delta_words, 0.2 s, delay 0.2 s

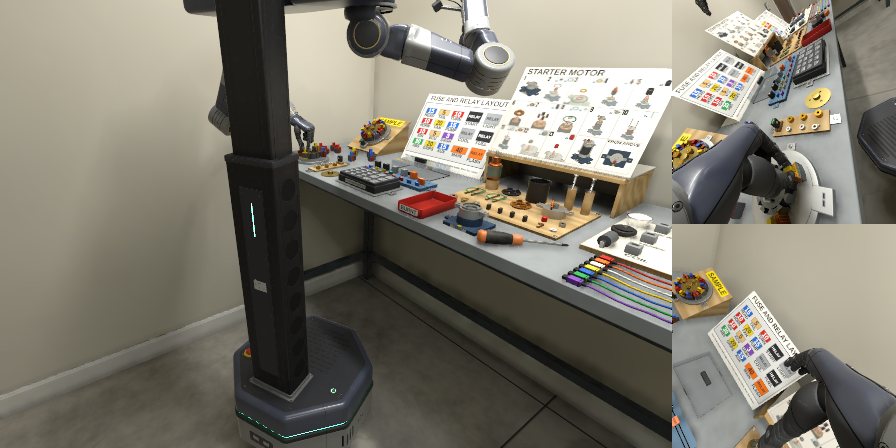R 414 30 1289, 0 100 0, 50 0 87, 96, tips 15 -12 123, 21 106 124, 4 106 125, -13 107 122, -28 104 102. L -130 344 1569, 7 100 -3, -93 7 36, 0, tips 15 -37 125, 17 -55 126, 6 -45 63, -10 -43 56, -22 -42 50. Base. Camera 1267, 0 40 91, 100 1 0

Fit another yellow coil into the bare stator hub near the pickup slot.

R right 0 L down 6 near 1 open 1t503490496i501510496m500501501r500501500l501500501 B500500500
